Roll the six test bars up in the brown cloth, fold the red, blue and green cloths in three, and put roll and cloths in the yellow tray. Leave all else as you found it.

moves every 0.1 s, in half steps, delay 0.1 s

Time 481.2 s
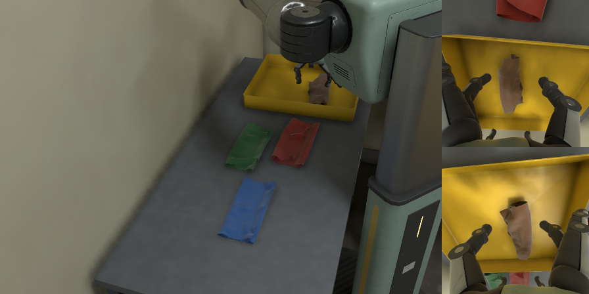C538 R585717667500600500594500465085t500448645i523597634m500551647r477602629e643607636 L568717621500600500406500534085t500552645i523398629m500449647r477398629e514616578

hold
hold
hold
R498498498
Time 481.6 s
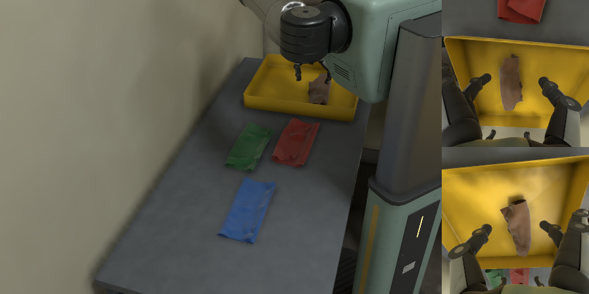C538 R585715667500600500594500465085t500448645i523597634m500551647r477602629e643607636 L568716620500600500406500534085t500552645i523398629m500449647r477398629e514615578

Lt500504501i500504503m500497501r500504504
Lt500512502i500513510m500489502r500513510
Lt500518501i500522514m500483501r500522515
Lt500517500i500524514m500485500r500524514
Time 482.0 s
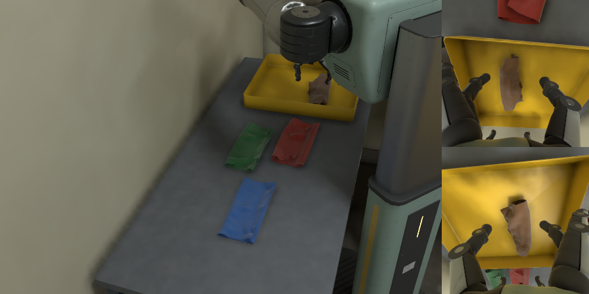C538 R585715667500600500594500465085t500448645i523597634m500551647r477602629e643607636 L568716620500600500406500534099t500558647i523405635m500442648r477404635e514615578

Lt500515498m500487498r500518509
Lt500509498
hold
hold
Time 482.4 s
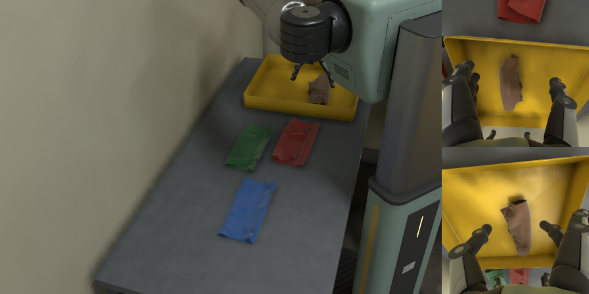C538 R585715667500600500594500465085t500448645i523597634m500551647r477602629e643607636 L568716620500600500406500534126t500575645i523425646m500427647r477426646e514615578

hold
Rt500496501i500501499m500503501r500496503
Rt500489502i500495503m500511501r500487509
Rt500481501i500487508m500517501r500478514
Rt500483500i500481510m500515500r500476514
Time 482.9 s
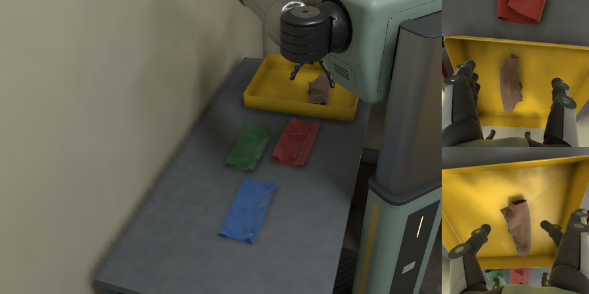C538 R585715667500600500594500465098t500442646i523593637m500558648r477595635e643607636 L568716620500600500406500534126t500576645i523425647m500426646r477426646e514615578

Ri500486507m500511500
Rt500492499m500507499
Rt500495499i500496501
Ri500498500
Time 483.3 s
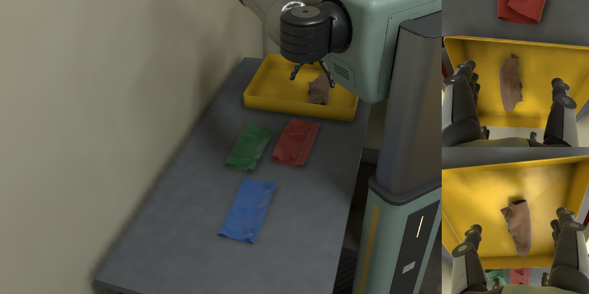C538 R585715667500600500594500465126t500426645i523575647m500573647r477575646e643607636 L568716620500600500406500534126t500576645i523425647m500426646r477426646e514615578

R499498496t500501500i500497500m500499500r500497501 L499498496t500498500i500502500m500502500r500502500
R496498485t500505500i500495500m500495500r500494501 L494498487t500494500i500506500m500506500r500506500e494492499
R490498474t500509500i500492500m500492500r500491500 L490498474t500491500i500509500m500509500r500508500e484484497
R484496461t500511500i500490500m500490500r500489500 L484496461t500490500i500510500m500510500r500510500e477478492
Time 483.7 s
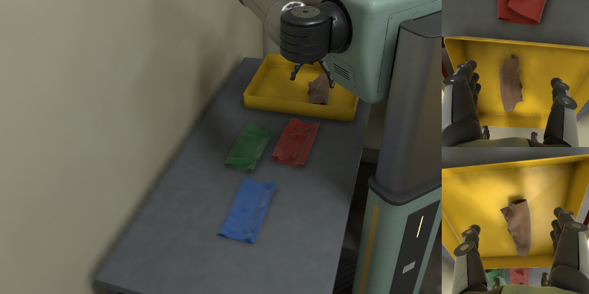C538 R585715664500600500594500465121t500430646i523569647m500568647r477569647e644607636 L567716618500600500406500534121t500571645i523432647m500432647r477432647e512614578

R478494450t500510499i500489499m500490499r500490499 L480496450t500490500i500510500m500510500r500510500e467484488
R477496445t500508499i500489499m500490499r500490499 L477496445t500492500i500510500m500510500r500511500e462492485
R476496447t500506500i500490500m500490500r500490500 L478498448t500493500i500511500m500511500r500511500
R479498446498500500500t500506500i500490500m500490500r500489500 L478498448t500494500i500511500m500512500r500511500
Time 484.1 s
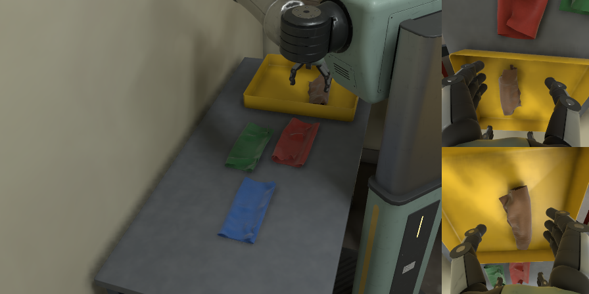C538 R580715655500600500594500465100t500439645i523557646m500557647r477557646e642607636 L563715609500600500406500534101t500561645i523442647m500443647r477443647e505611575

R479496446t500506500i500489500m500489500r500489500 L478496448t500493500i500511500m500512500r500511500
R479498446t500508500i500488500m500488500r500488500 L478496448t500493500i500511500m500512500r500511500
R477496445t500508499i500488500m500488500r500488500 L478498448t500492499i500511500m500511500r500512500
R476496447t500509499i500488500m500488500r500488500 L478498448t500491500i500511500m500511500r500512500
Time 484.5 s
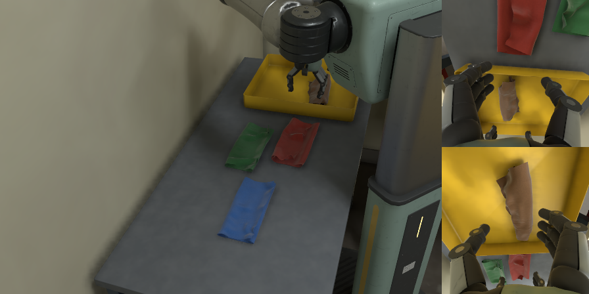C538 R575714643500600500594500465078t500447645i523542647m500542647r477542647e640607636 L558715597501600500406500534078t500554645i523457647m500458647r477458647e497611571

R476496447t500509500i500488500m500488500r500488500 L476498447t500490500i500512500m500512500r500512500
R479498446t500510500i500488500m500488500r500488500e474498498 L478498448t500490500i500512500m500512500r500512500
R479498446t500510500i500489500m500489500r500489500 L478498448t500490500i500512500m500511500r500511500
R478500448t500510500i500495500m500495500r500495500 L478500448t500490500i500505500m500505500r500505500
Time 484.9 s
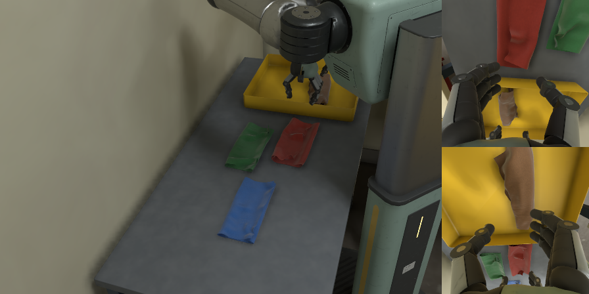C538 R571714633500600500594500465057t500456645i523530647m500530647r477530647e635607635 L554715587501600500406500534057t500545645i523469647m500470647r477470647e490611567

R479502446t500511500i500496500m500496500r500496500 L478502448t500490500i500505500m500504500r500504500e477496482
R481504446t500511500 L481504446t500489500
R481506446i500499500m500499500r500499500 L480504448t500488500
R481506446t500507499i500495499m500495499r500495499 L480506448t500492498i500505499m500505499r500505499
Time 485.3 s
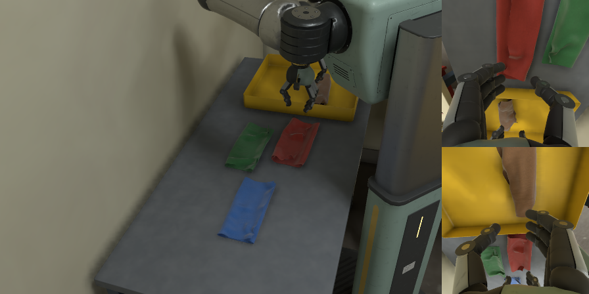C538 R566715621500600500594500465039t500468645i523525647m500525647r477525647e629608635 L549716575501600500406500534039t500532646i523475647m500475647r477475647e484611562

R480504448t500501500i500499500m500499500r500499500 L480506448t500499500i500501500m500501500r500501500
R480504448t500503500 L480504448t500498500m500499500
R481504446t500505499i500499500m500498500r500499500 L482504448t500498500m500498500
R481504446t500514496i500494498m500494498r500494498 L482504448i500499500r500499500
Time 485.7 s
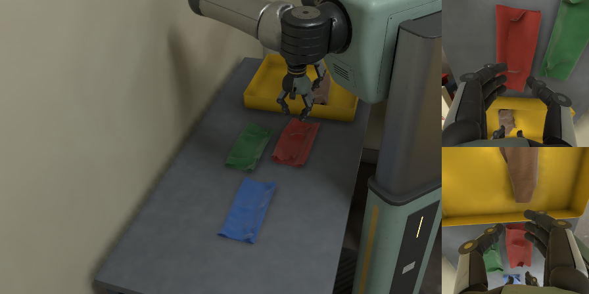C538 R562716611500600500594500465035t500471645i523523646m500524647r477523646e622611633 L545717566501600500406500534035t500529645i523477647m500476647r477477647e479612558

R480504448t500502500i500501500m500501500r500501500 L480506448
R480508448 L480508448
R482514450 L482514452
R487526459 L487526459
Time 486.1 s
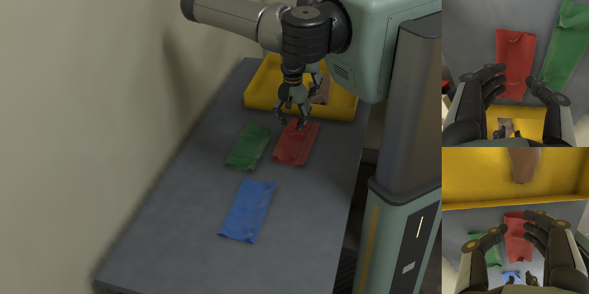C538 R557718599500600500594500465031t500475644i523524646m500524646r477524646e614613631 L540719554501600500406501534034t500527645i523476647m500476646r477476647e474615553

R489538468 L491538468e482546477
R493546472 L492546474e486548477
R494546475 L494546477
R495536481 L495536481
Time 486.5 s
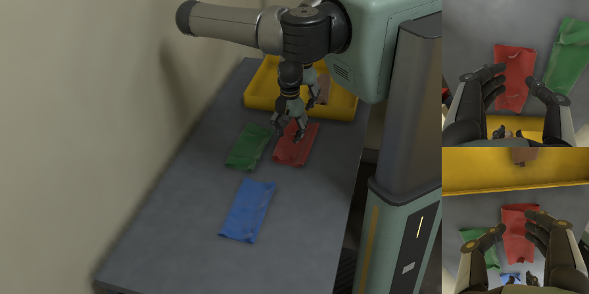C538 R555727593500600500594500465032t500474645i523524646m500524646r477524646e608621628 L538727548501600500406501534033t500527645i523476647m500476646r477476647e471625549

R496526485 L496526487
R499514492 L499514492
hold
hold
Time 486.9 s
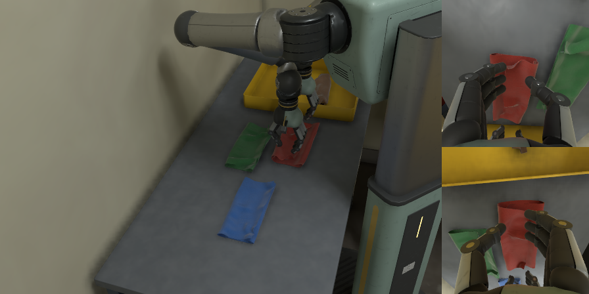C538 R554732591500600500594500465032t500474645i523524646m500524646r477524646e607624627 L537732546501600500406500534033t500527645i523476647m500476646r477476647e470628547

hold
hold
hold
R504498501 L506498501
hold
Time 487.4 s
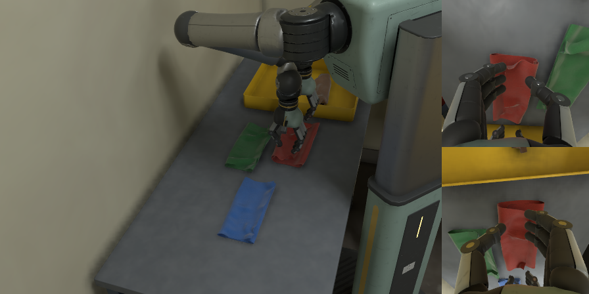C538 R554732591500600500594500465032t500474645i523524646m500524646r477524646e607623627 L537732546500600500406500534033t500527645i523476647m500476646r477476647e470628547

hold
hold
hold
R503506496498502498500 L502506502500502500500
R503516494498504498500e491510494 L501516504498504498500
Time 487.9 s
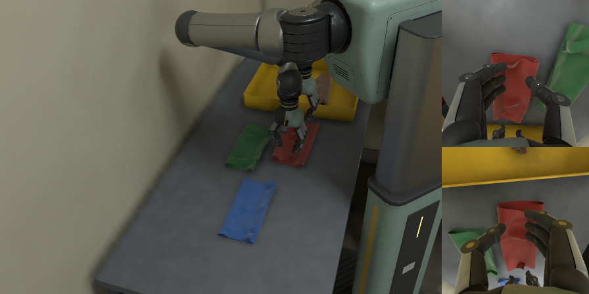C538 R554732591500600500594500465032t500474645i523524646m500524646r477524646e607624627 L537732546501600500406501534033t500527645i523476647m500476646r477476647e471628547

R505528495499506496500e487516492 L499526508499504496500
R503534494499506496500 L499532508499506496500
R503538494 L499538506
R503536496500502500500 L502536502500502498500
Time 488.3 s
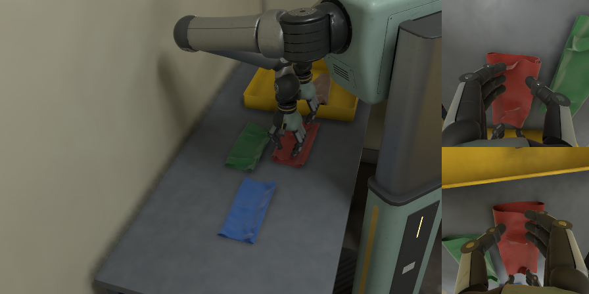C538 R554738590503600498592496462032t500474645i523524646m500524646r477524646e604628626 L537739548503600499408503538033t500527645i523476647m500476646r477476647e469633544

R502528498 L502528500
R504520499 L502520498
R504510501 L502512498
hold
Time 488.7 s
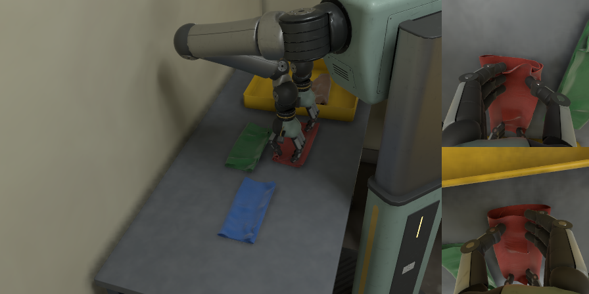C538 R554744590503600498592497461032t500474644i523524646m500524646r477524646e604631625 L537744548503600499408504538033t500526644i523476647m500476646r477476647e469636543

hold
Lt500500501
Rt500502500i500497500m500497500r500497500 Lt500498501i500504500m500503500r500504500
Rt500504500i500496500m500495500r500496500 Lt500496501i500505500m500505500r500505500
Ri500496500r500496500 Li500505500r500505500
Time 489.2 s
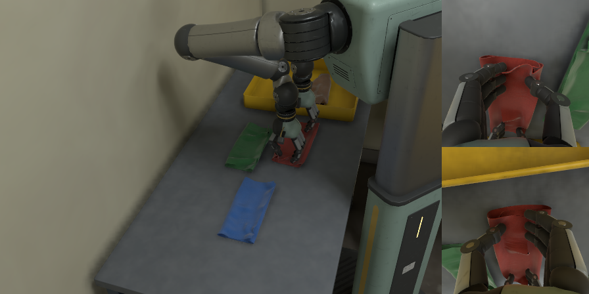C538 R554744590502600498592497461028t500476644i523522646m500521647r477522646e604631625 L537744548503600499408503538028t500525645i523479647m500478646r477479647e469636543

Ri500496500m500495500r500496500 Lt500496500i500505500m500505500r500505500
Rt500503500i500496500m500495500r500496500 Lt500495500i500505500m500505500r500505500
Rt500503501i500496500m500495500r500496500 Li500505500r500505500
Rt500503501i500496500m500495500r500496500 Lt500495500i500506500m500505500r500505500
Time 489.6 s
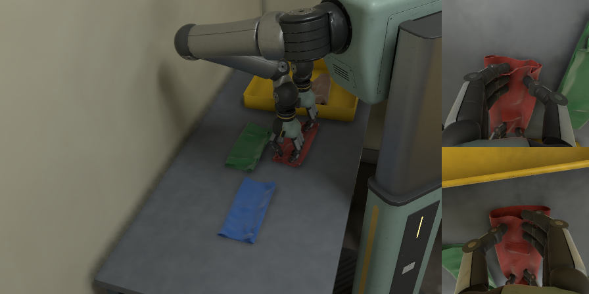C538 R554744590502600498592497461020t500479644i523517646m500516647r477517646e604631625 L537744548503600499408503538020t500521645i523484647m500483646r477484647e469636543

Rt500503501i500496500m500495500r500495500 Lt500496500i500506500m500505500r500506500
Rt500504500i500496500m500495500 Lt500496500i500506500m500505500r500506500
Rt500505500i500496500m500495500r500495500 Lt500496500i500506500m500505500r500506500
Rt500505500i500496500m500495500r500495500 Lt500496501i500506500m500505500r500506500
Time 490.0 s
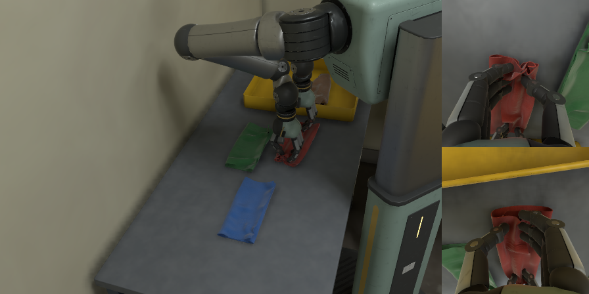C538 R554744590502600498592497461011t500482645i523513646m500511647r477512646e604631625 L537744548504600499408504538011t500517645i523490647m500488647r477489647e469636543

Rt500505500i500495500m500495500r500495500 Lt500496501i500506500m500505500r500506500
Rt500505500i500495500m500495500r500495500 Lt500496500i500506499m500505500r500506499
Rt500505500i500495500m500495500r500495500 Lt500499500i500506499m500505500r500507499
Ri500495500m500494500r500495500 Li500506500m500506500r500507500
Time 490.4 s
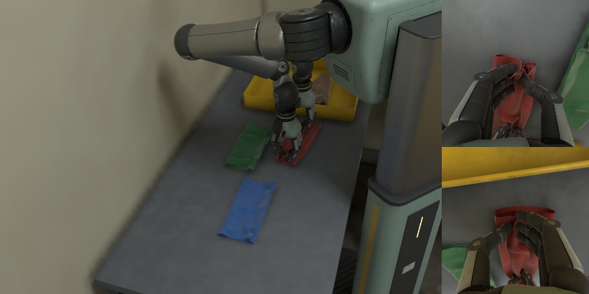C538 R554744590502600498592497461003t500486645i523508647m500507647r477508647e604631625 L537744548504600499408504538006t500516645i523496647m500492647r477494647e469636543

Rt500502500i500495500m500494499r500495500 Lm500506500r500506500
Rt500499500i500495500m500494499r500495500 Lm500507499
Ri500495500r500495500 Lt500494498i500503498m500503498r500504498
Rt500505498i500499499m500496498r500498499 Lt500488496i500505497m500506497r500506497
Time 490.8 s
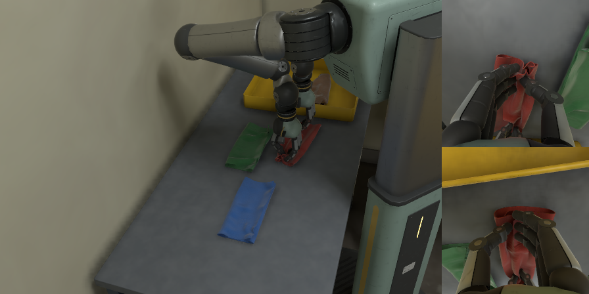C538 R555744590502600498592497461002t500485645i523502647m500504648r477502647e604631625 L537744548504600499408504538003t500516645i523499647m500496647r477498647e469636543

Rt500512496i500497498m500493497r500496498 Lt500482493i500508496m500508496r500509495
Rt500517493i500495496m500490495r500494496 Lt500482493m500509496
Rt500517493i500494497m500489495 Li500507497
hold
hold
